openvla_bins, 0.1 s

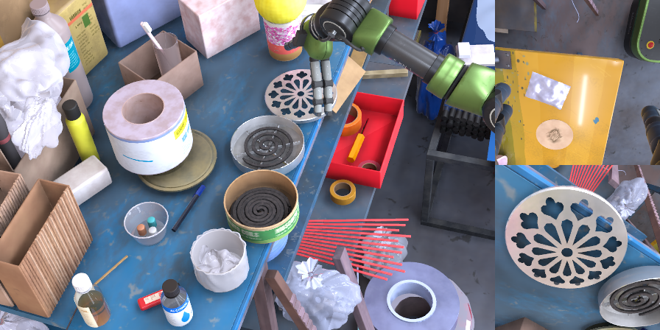R 117 -172 1704, -18 68 71, 31 72 -61, 126, tips 0 -102 128, 12 100 131, -12 100 131. L 201 584 1560, 11 64 76, 94 19 -30, 126, tips 0 75 145, 12 -74 147, -12 -74 147. Camera 2527, -11 -64 -76

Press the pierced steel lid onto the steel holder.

128 128 128 128 128 128 255 128 128 128 128 128 128 128 128 128 128 128 128 128 128 128 255 128 128 128 128 128 128 128 128 128
